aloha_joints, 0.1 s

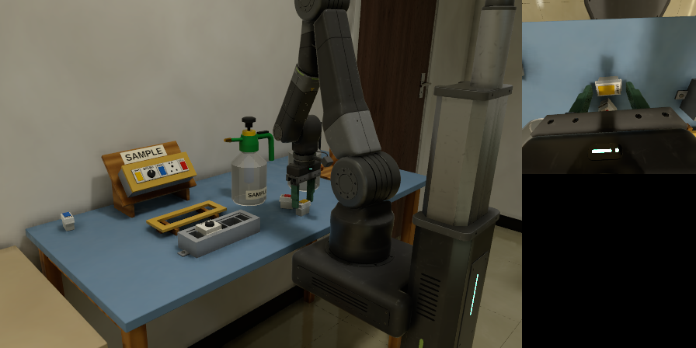R joints 11 31 120 0 28 -15, 349 -123 44, 0 0 -100, -7 100 0, 62. Torso joints 435. Base. Camera -470 839 548, 68 -66 -32, -69 -72 1
[0.193, 0.549, 2.103, -0.001, 0.492, -0.258, 0.56, 0.435, 0.000, 0.000, 0.000]

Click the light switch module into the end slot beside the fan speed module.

[0.192, 0.556, 2.105, 0.000, 0.481, -0.257, 0.56, 0.435, 0.000, 0.000, 0.000]
